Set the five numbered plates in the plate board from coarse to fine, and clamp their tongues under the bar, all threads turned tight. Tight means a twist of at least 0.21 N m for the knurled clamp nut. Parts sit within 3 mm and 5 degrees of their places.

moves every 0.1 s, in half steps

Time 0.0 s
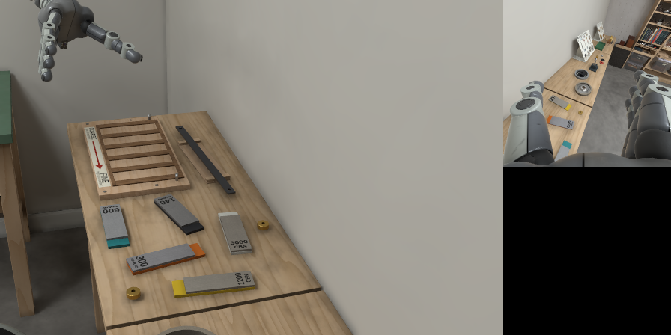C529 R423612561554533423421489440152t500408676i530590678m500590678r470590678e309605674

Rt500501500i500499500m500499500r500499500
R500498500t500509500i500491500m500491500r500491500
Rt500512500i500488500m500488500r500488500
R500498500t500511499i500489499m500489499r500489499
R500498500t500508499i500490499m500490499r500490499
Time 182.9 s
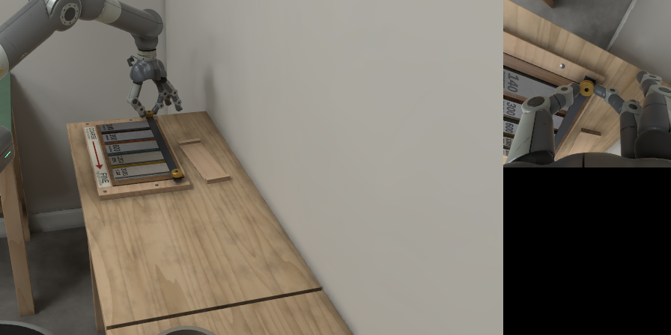C529 R423716740500600500582500557022t500475675i530594676m500521677r470595676e379613658

R500498498500602500500
R500498498500602500500
R500498498500602500500
R500498498500604500500
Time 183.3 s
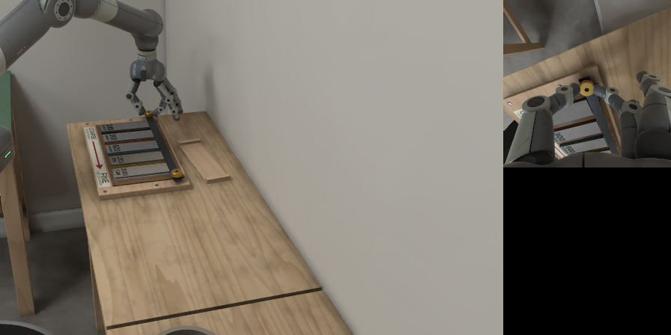C529 R423716739500600500598500481022t500475675i530594676m500521677r470595676e375612661

R500498498500604500500
R498498500500602498500
R498498500500602498500
R499498498500602500500
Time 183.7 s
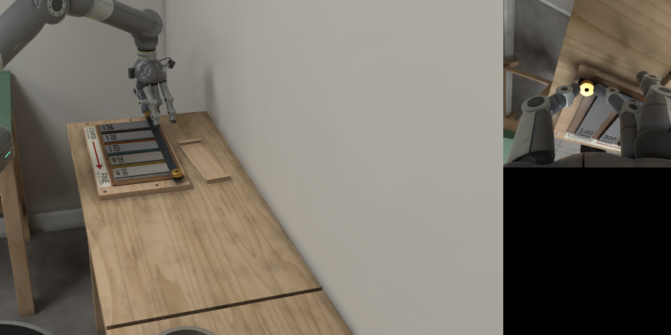C529 R423716739500600500563500422022t500475675i530594676m500521677r470595676e370612664

R498500500500604500500
R498498500500602500500
R500498500500586500500
R500500500500566500500
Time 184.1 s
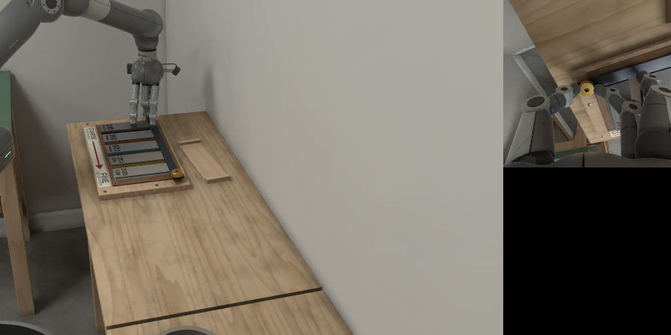C529 R424716739500600500488500401022t500475675i530594676m500521678r470595676e366613667

R498498500500540498500
hold
R494500501
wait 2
R498500500500500500500
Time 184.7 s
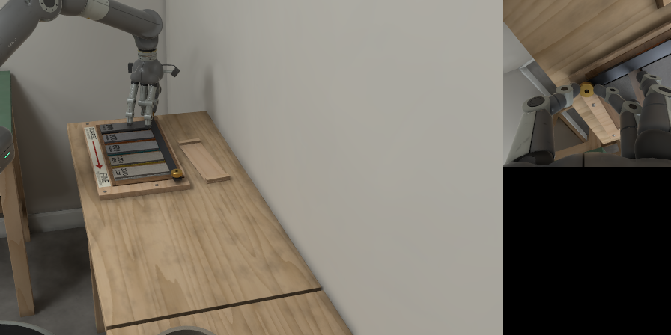C529 R424716739501600500477500403022t500476675i530594676m500521678r470595676e365613667

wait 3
Rt500515495m500476490
Rt500504499m500493498
Rt500499500m500501500
Rt500498500m500502500
R498500500t500497500m500503500
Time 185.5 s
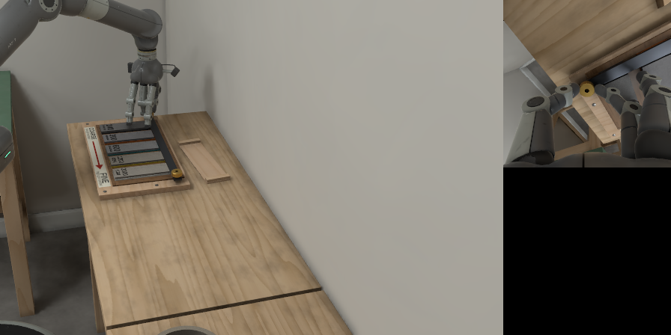C529 R423716739501600500477500403027t500474675i530594676m500524678r470595676e364613667

Rt500497500
R502500499t500497500m500502500
Ri500510495m500503500r500510495
Ri500519489r500519489
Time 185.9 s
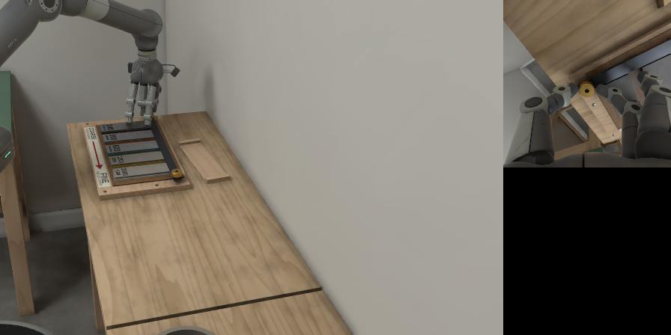C529 R424716739501600500477500403033t500471675i530599674m500527678r470600674e365613667

Rt500499500i500520489r500520488
Ri500519487r500518488
Ri500512491r500512491
Ri500509493r500508494
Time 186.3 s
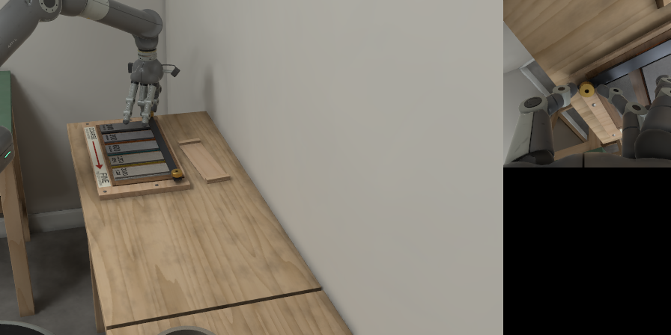C529 R424716739501600500477500403034t500470675i530619662m500528678r470620661e365613667

R498500500t500499500
Rr500502498
R498494500t500498500i500501499m500501500r500501499
R499480496500498502500
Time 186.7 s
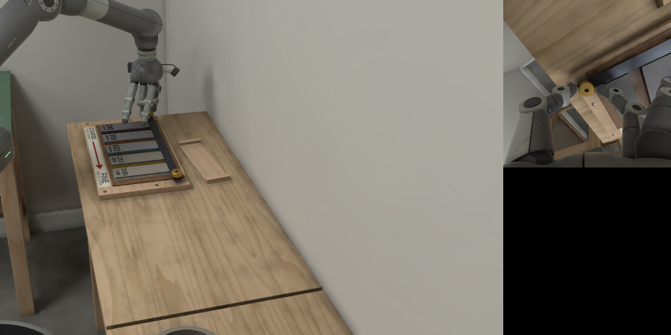C529 R423716739501600500477500403035t500469675i530624657m500528678r470624658e364613667

R499464487502494500500
R508452465507480496500m500501500
R516452442511464490500
R521464429514454483500
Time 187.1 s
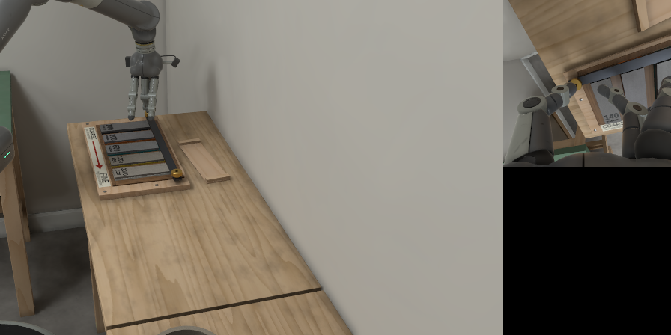C529 R426706730506600507497507400038t500468675i530625657m500529678r470624657e363600659

R521478427518452475500
R517484426519450472500
R521488421516444465500
R523494417512440458500
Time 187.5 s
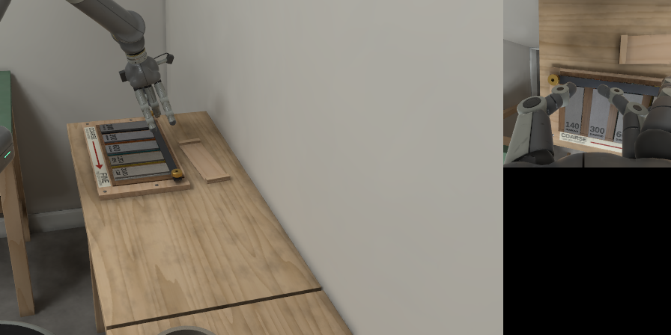C529 R431703713523594526541515410038t500468675i530625657m500530678r470625657e360582640

R523498419505438454500
R522500421497438452500
R523502419486438454500
R525500420477440458500
